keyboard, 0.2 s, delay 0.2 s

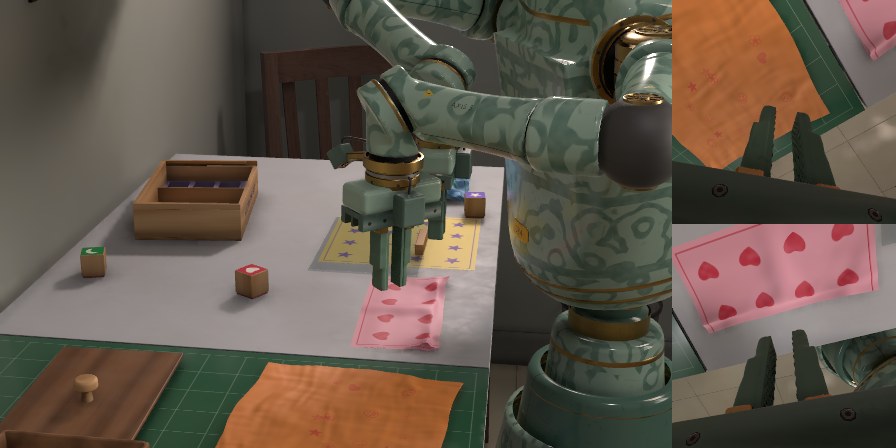R 138 518 1461, 0 100 0, 20 0 98, 16. L 62 500 1236, -2 100 1, 85 1 53, 16. Base. Camera 650, 0 33 94, 100 0 0

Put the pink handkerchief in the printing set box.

B 4 -5 0.7
